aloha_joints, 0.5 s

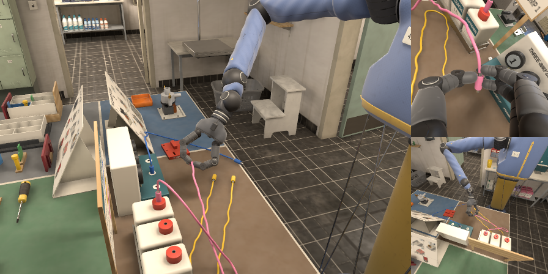R joints 56 74 -93 124 -6 -28 134, 683 -298 143, 67 37 -64, 71 -57 41, 6, tips 0 -15 158, 15 11 160, -15 15 160. Torso joints 875. Base. Camera 900 581 764, -26 -83 -49, -96 30 0
[0.974, 1.288, -1.630, 2.161, -0.112, -0.487, 2.337, 0.04, 0.000, -0.015, 0.158, 0.015, 0.011, 0.160, -0.015, 0.015, 0.160, 0.875, 0.000, 0.000, 0.000]

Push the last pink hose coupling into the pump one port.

[0.743, 1.179, -1.619, 2.033, 0.564, -0.409, 2.225, 0.00, 0.000, 0.001, 0.148, 0.015, -0.005, 0.151, -0.015, 0.000, 0.152, 0.875, 0.000, 0.000, 0.000]
